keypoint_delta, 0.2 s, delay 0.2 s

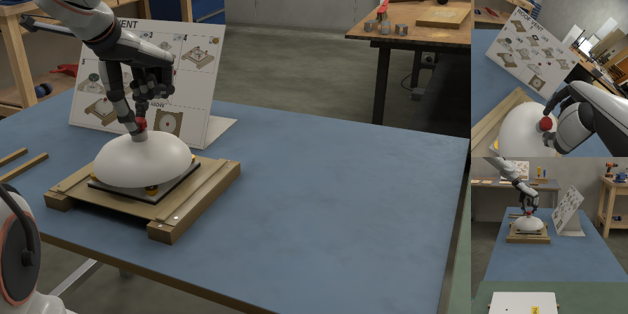R -205 364 855, 1 100 0, 42 0 91, 19, tips 10 38 176, 33 93 178, 10 64 99, -14 58 88, -31 58 80. Base. Camera 526, -2 47 88, 100 4 0

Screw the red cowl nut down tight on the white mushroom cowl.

R500500500508500517492500483t498520499i503480497m500500499r500500499l500500499 B500500500
